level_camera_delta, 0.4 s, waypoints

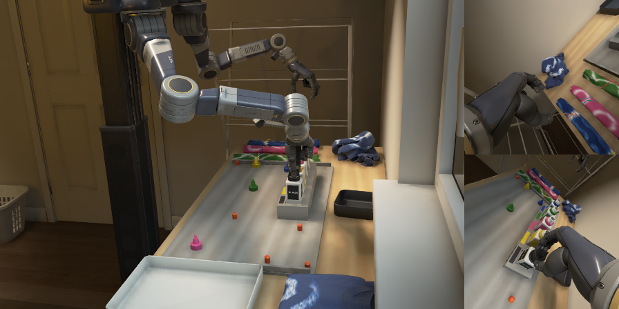R 152 526 1399, -1 100 -1, 20 1 98, 21, tips 14 28 124, 25 63 126, 6 64 125, -9 41 57, -21 41 52. L 268 447 2051, 0 100 0, -89 0 47, 60, tips 15 -9 124, 24 -84 125, 7 -84 125, -10 -40 66, -22 -39 60. Base. Camera 674, -2 32 95, 100 5 0

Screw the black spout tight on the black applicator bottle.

R499501499499588500485t505532487i496482493m500486494r499501499l500501499 L500500500500500500501t500500500i500500500m500500500r500500500l500500500 B500500500
